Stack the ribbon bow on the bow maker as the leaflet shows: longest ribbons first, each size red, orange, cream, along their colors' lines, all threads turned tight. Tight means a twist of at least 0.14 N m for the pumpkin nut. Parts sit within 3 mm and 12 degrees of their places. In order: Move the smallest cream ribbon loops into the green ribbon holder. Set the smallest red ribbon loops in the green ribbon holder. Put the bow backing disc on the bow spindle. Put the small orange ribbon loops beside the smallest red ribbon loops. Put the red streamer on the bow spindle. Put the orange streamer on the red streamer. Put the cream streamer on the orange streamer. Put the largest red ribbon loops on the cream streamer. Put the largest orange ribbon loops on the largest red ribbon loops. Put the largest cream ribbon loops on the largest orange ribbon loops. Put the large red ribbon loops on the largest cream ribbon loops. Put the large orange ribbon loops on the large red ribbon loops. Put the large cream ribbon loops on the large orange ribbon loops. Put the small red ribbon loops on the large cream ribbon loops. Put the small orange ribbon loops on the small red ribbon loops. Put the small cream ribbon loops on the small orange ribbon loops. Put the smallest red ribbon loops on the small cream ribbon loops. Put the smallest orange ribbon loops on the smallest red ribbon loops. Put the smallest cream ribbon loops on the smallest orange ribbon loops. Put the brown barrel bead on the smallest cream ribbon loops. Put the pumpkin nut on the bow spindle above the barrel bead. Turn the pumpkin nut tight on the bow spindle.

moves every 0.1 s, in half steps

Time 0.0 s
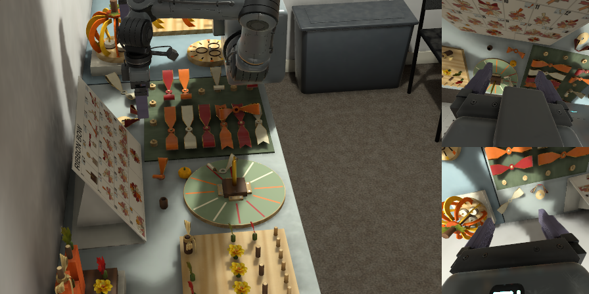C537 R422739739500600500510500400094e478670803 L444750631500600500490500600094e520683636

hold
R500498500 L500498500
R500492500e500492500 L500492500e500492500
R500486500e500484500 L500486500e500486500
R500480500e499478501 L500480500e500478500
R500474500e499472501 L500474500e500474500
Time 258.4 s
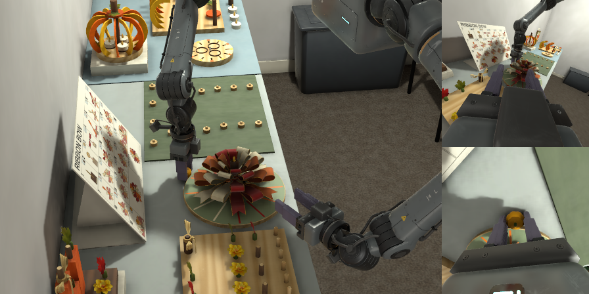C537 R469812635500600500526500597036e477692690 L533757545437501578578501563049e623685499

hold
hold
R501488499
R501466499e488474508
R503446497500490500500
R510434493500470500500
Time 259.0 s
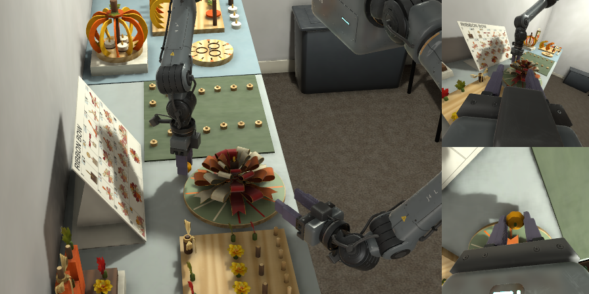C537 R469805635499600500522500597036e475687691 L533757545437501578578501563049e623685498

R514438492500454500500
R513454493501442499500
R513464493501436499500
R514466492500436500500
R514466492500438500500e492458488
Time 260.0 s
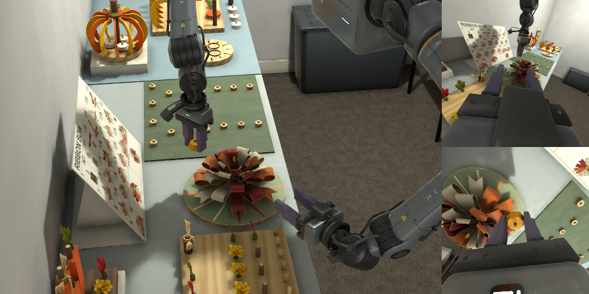C537 R478783630500600500419500559036e470667687 L533757545437501578578501563049e623685498

R522470488500436500500
R523474487500438500500
R525476485500438500500
R526476487500436500500
R527478485500436500500
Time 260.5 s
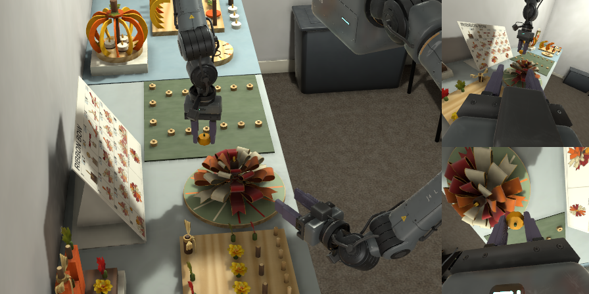C537 R485775626500600500400500501036e470660683 L533757545437501578578501563049e623685498

R529480484501436499500
R529482484501438499500
R530484486499438499500e505470470
R532486484499436499500e508474465
R532490481500436500500
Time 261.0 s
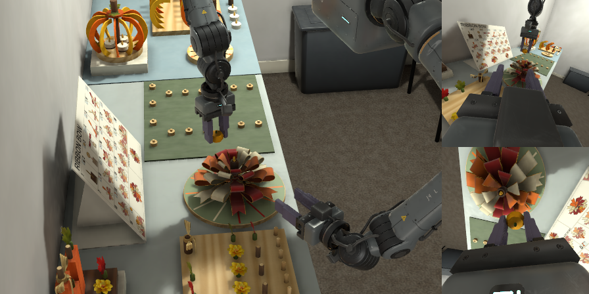C537 R492771622501600500415500448036e472653674 L533757545437501578578501563049e623685499

R533492483500438500500
R533492483500440500500
R535496481500450500500
R536498480500466500500
R527498485500482500500
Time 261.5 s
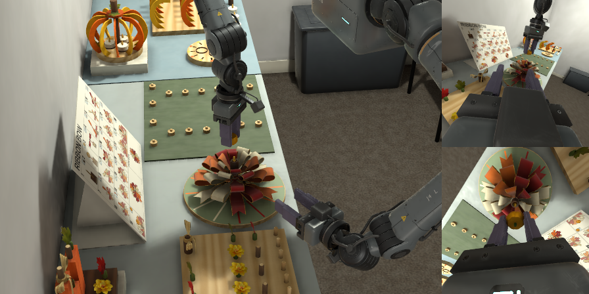C537 R503769616500600500456500410036e474650664 L533757545437501578578501563049e623685499

hold
R501500499
R500500500500500500500
hold
hold
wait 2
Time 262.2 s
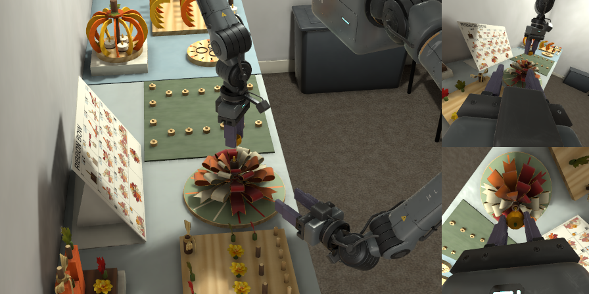C537 R504769616500600500459500409036e475650663 L533757545437501578578501563049e623685499

R499520501
R499540501e497542500
R500544500e494554505
R500540500e497546506
R497530500e500534503
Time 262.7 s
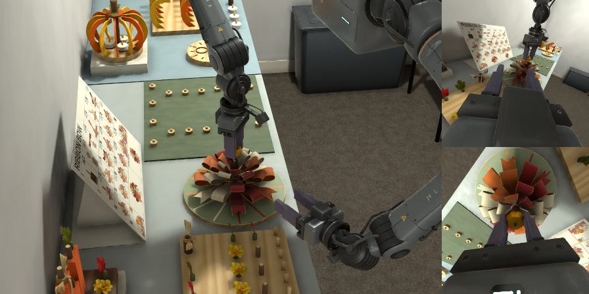C537 R504778616500600500459501409036e474660663 L533757545437501578578501563049e623685499

R500522500e498528507
R500516500e498528510
R500516500e498526510
Re500510503
R499506501
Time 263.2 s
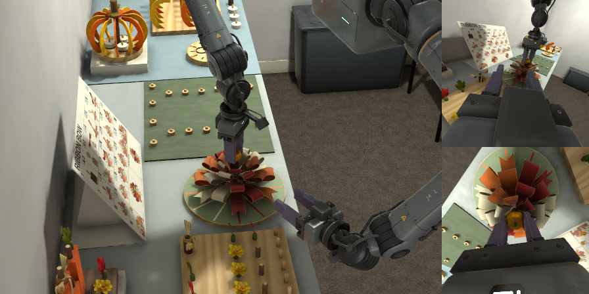C537 R504781616500600500459500409036e474666665 L533757545437501578578501563049e623685499

hold
hold
R501506501500524500500
R501506501500552500500
R500506500500582500500
R500506500500604500500
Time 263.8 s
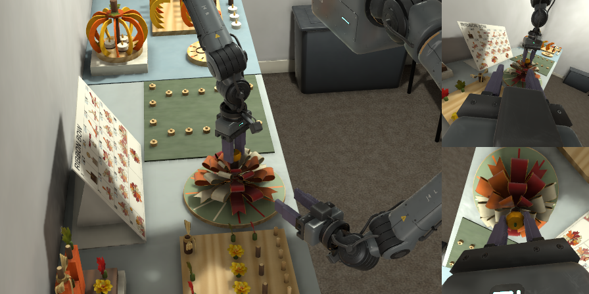C537 R504781616500600500429500430036e474669668 L533757545437501578578501563049e623685499

R500506500500614500500
R499506501501616501500
R499506501501616501500
R499506501500616500500
R499506501500616500500e504530516
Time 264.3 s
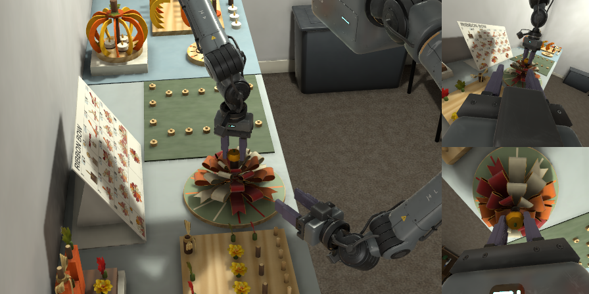C537 R504782616500600500402500520036e474679674 L533757545437501578578501563049e623685499

R499506501501616501500
R499506501501616501500
R499506501501618501500e503512506
R499506501500618500500e503504500
R499506501500616500500e501502499
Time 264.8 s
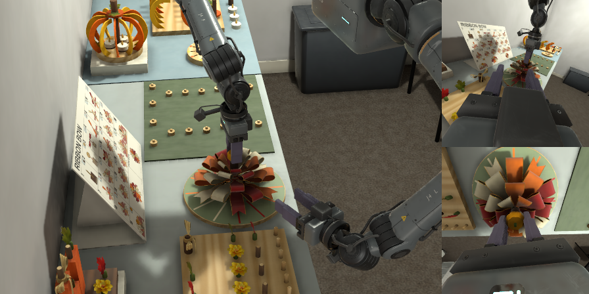C537 R504782616500600500486500599036e475684676 L533757545437501578578501563049e623685499

R499506501501616501500e501504499
R499506501503616500500e500502497
R499506501501616499500e501504499
R499504501501616501500e500500500
R500504503501616501500e501502499
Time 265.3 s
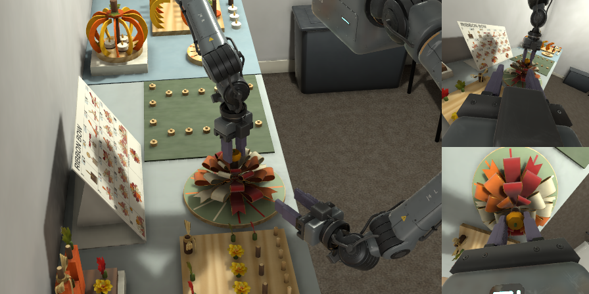C537 R504782616500600500582500557036e475684676 L533757545437501578578501563049e623685499

R500504503500616500500e501506501
R500504503500616500500e500500500
R500504503503616500500e501502499
R500504503503616500500e500500497
R500504503500612500500
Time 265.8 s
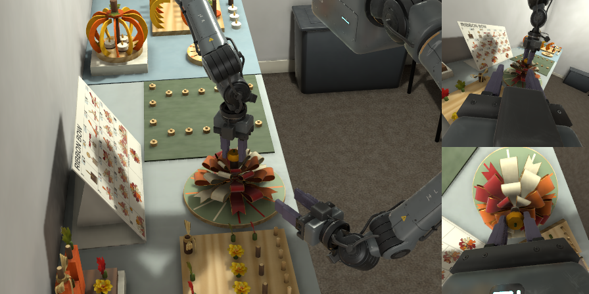C537 R504782616501600500588500453036e475684676 L533757545437501578578501563049e623685499

R500504503500590500500
R500504503501566501500e504512502
R500504503501536501500
R500504503500512500500
hold
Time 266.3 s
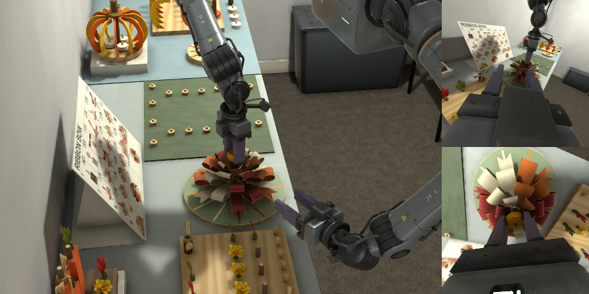C537 R504782616500600500554500416036e475687678 L533757545437501578578501563049e623685499

hold
R500504503501500499510
R500504503501496499508
R500504503500476500500
R500504503500450500500
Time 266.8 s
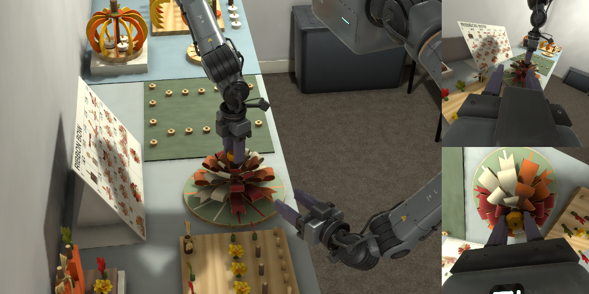C537 R504782616501600500556500417036e475687678 L533757545437501578578501563049e623685499

R500502500500422500500
R500498497500402500500e495472483
R500498500500392500500
R500500500500390500500e495470483
R500500500500390500500
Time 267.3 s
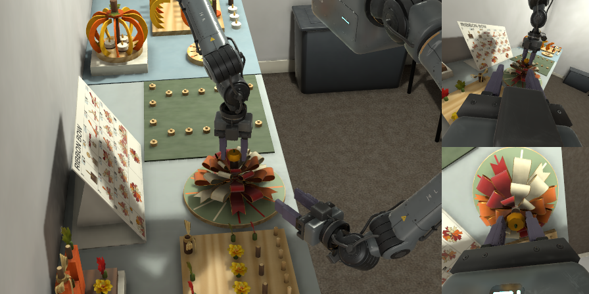C537 R504782616500600501600500499044e474680674 L533757545437501578578501563049e623685499

R500498500499390499500e496466481
R500498500499388499500
R500500500500390500500
R501500499500390500500e501470477
R501500499499390499500
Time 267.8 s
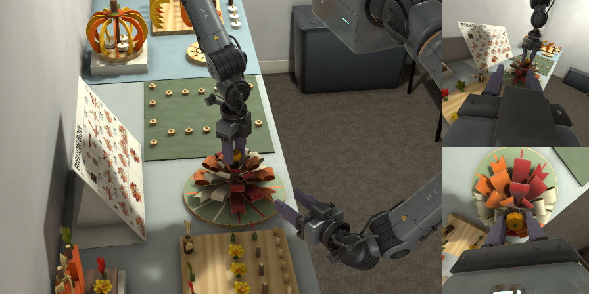C537 R504782616500600501558499581044e474671668 L533757545437501578578501563049e623685499

R499500501500390500500e502464476
R499500501500390500500e502476485
R500498500499390499500e502488493
R500500500499390499500e502496496
R500500500500390500500e500496497
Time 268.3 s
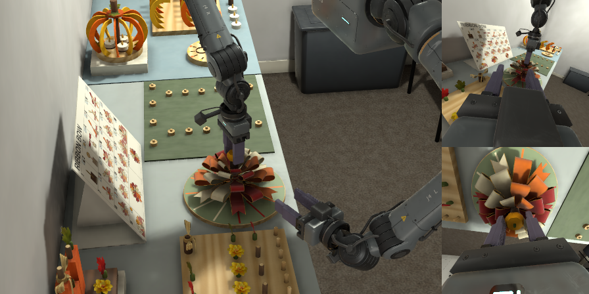C537 R504782616501600500448500585044e474666665 L533757545437501578578501563049e623685499

R500500500500390500500e500500500
R500500500500390500500e500500500
R500500500499390499500e500504503
R501500499499390499500e498502504
R500498500500390500500e499496501
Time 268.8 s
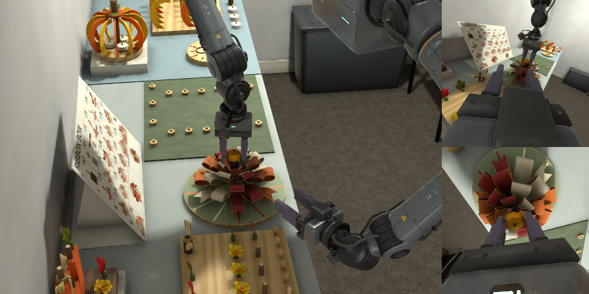C537 R504782616501600500400501496044e474666665 L533757545437501578578501563049e623685499

R500498500500390500500e500500500
R500500500500390500500e499498501
R501502501499390499500e498500504
R500500500499390499500
R500500500500390500500
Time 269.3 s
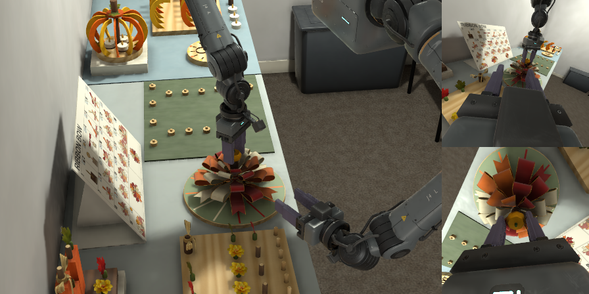C537 R504782616501600500455500410044e474664664 L533757545437501578578501563049e623685499

R500498500500394500500
R500498500500414500500
R499500499500438500500
R499500499500468500500
R500500500500490500500
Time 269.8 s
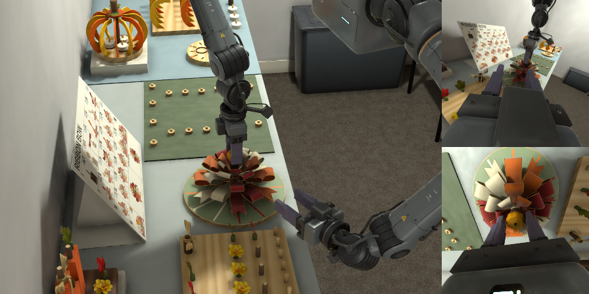C537 R504782616500600500524500403044e476658659 L533757545437501578578501563049e623685499

hold
hold
R500500500500502500486
hold
R500500500500502500500
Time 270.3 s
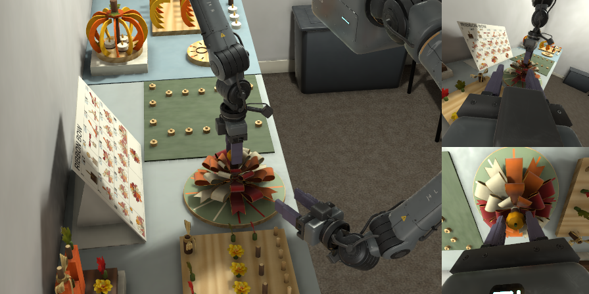C537 R504782616500600500524500403040e476658659 L533757545437501578578501563049e623685499

R500500500500506500500
R499500501500524500500
R500500500500548500500
R500500500500576500500
R500500500500598500500
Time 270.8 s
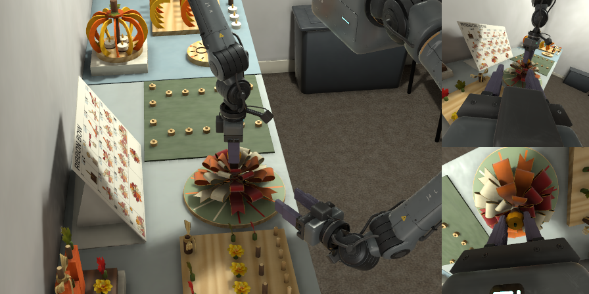C537 R504782616500600500488500401036e475662662 L533757545437501578578501563049e623685499

R499500501500608500500
R499500501500610500500
R500500500501610501500
R500500500501608501500
R500500500500608500500
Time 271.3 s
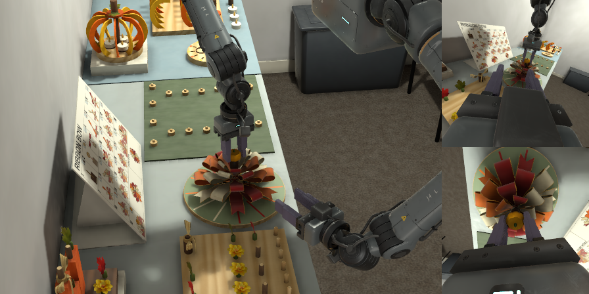C537 R504782616500600500408500461036e474672669 L533757545437501578578501563049e623685499

R500500500500610500500
R500500500500610500500
R500500500501610501500
R499500501503610500500e504524510
R499500501500608500500
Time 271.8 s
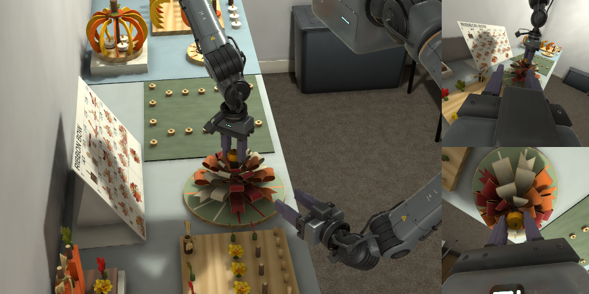C537 R504782616501600500421500562036e474680674 L533757545437501578578501563049e623685499

R499500501501608501500
R500500500501608501500e503512500
R500502500501610501500e500500497
R499500501503610500500e501504499
R500500503503610500500e500500497
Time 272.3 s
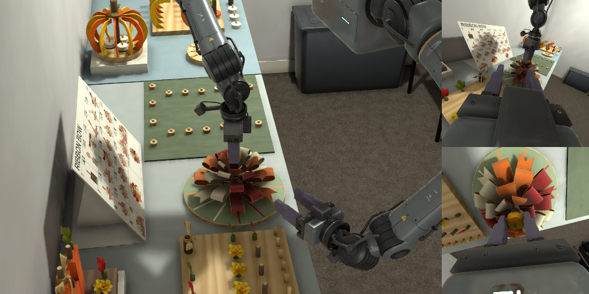C537 R504782616501600500514500599036e475684676 L533757545437501578578501563049e623685499

R500500503501608501500e501504499
R501500501501608501500e499496499
R500500500501610499500e502500496
R500500500501610499500e500496494
R501500501501610499500e500500500
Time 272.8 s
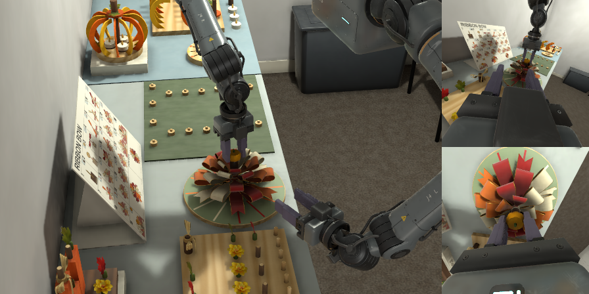C537 R504782616500600500593500536036e475684676 L533757545437501578578501563049e623685499

R501500501500608500500e500498500
R500500500500610500500e500500500
R500500500501610499500
R499500501501606499500
R500500500500586500500
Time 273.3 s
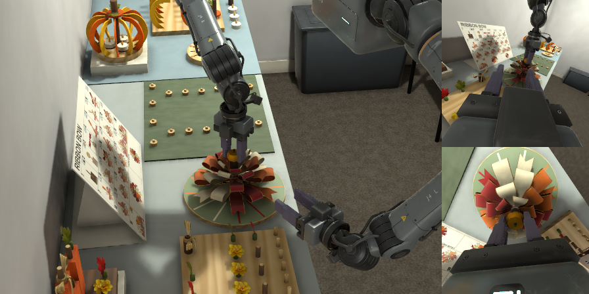C537 R504782616501600500578499438036e475687678 L533757545437501578578501563049e623685499

R500500500501560501500e503510503
R499500501501532501500
R499500501500510500500
hold
hold
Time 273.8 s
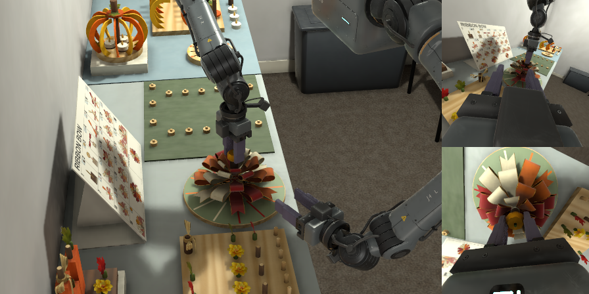C537 R504782616501600500557499418036e476688679 L533757545437501578578501563049e623685499

R500500500501500501510
R500500500501496501508
R499500501500476500500
R499500501500450500500
R499500501500424500500
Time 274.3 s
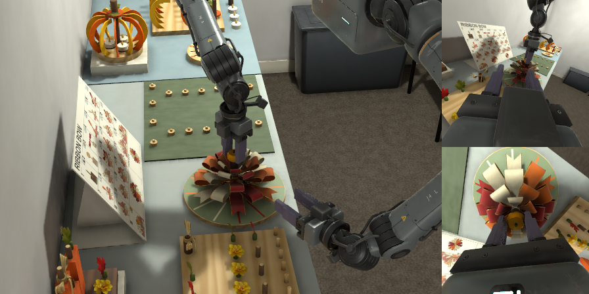C537 R504782616501600500572500431044e476687678 L533757545437501578578501563049e623685499

R501500499500402500500e493472484
R500500500500392500500
R500500500500390500500
R500500500500392500500e495470483
R501500499499392499500
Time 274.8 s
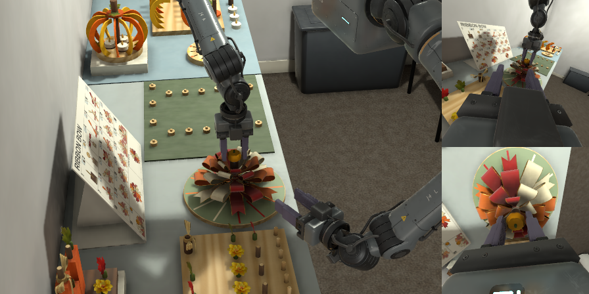C537 R504782616500600501597500524044e474680674 L533757545437501578578501563049e623685499

R500498500499390499500
R500500500500390500500e496466481
R500500500500392500500
R500500500500392500500
R500500500499392499500e502466476
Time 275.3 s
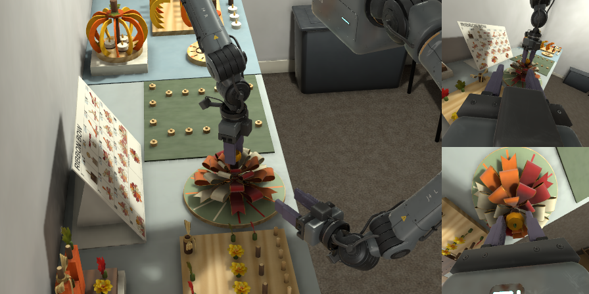C537 R504782616500600501527499596044e474672669 L533757545437501578578501563049e623685499

R500500500499392499500
R500498500500390500500
R500500500500390500500e502488490
R500500500500392500500e498502504
R500500500499392499500e498500504
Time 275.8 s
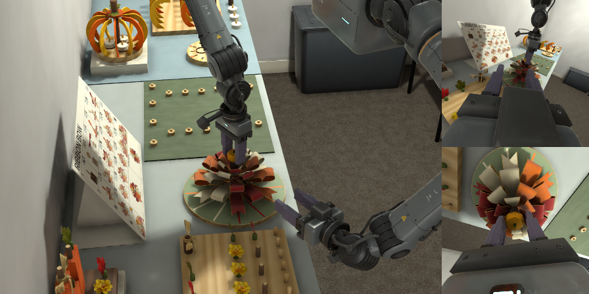C537 R504782616500600501430500571044e474666665 L533757545437501578578501563049e623685499

R500500500499390499500e500504503
R500500500500390500500e499498501
R500500500500392500500e500500500
R500500500500392500500
R500500500499392499500e500498500
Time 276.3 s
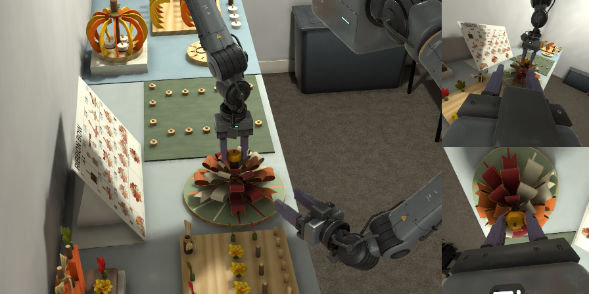C537 R504782616500600500401500485044e474665664 L533757545437501578578501563049e623685499

R501500499499390499500e498502504
R501500501500390500500e498504504
R500498500500392500500e498502504
R500500500500392500500e500494497
R500500500500394500500
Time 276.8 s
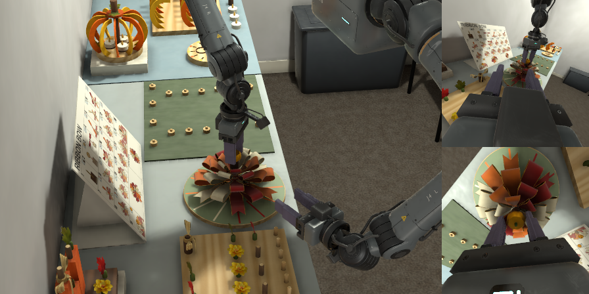C537 R504782616500600500474500403044e474665664 L533757545437501578578501563049e623685499

R500500500499414499500
R499500499500440500500
R499500501500468500500
hold
hold
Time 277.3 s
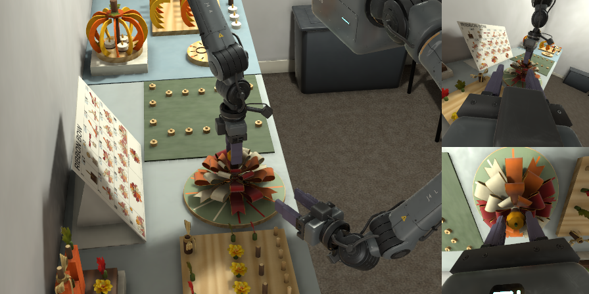C537 R504782616501600500523500403044e475661662 L533757545437501578578501563049e623685499

hold
R501500499500500500486
hold
R500500500500502500500
R500500500500506500500
R500500500500524500500
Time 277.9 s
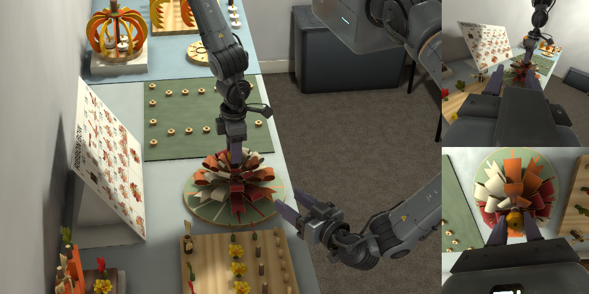C537 R504782616501600500518500402036e475661662 L533757545437501578578501563049e623685499

R500500500500548500500
R500500500500576500500
R499500501501600501500
R499500501501608501500
R500500500500608500500
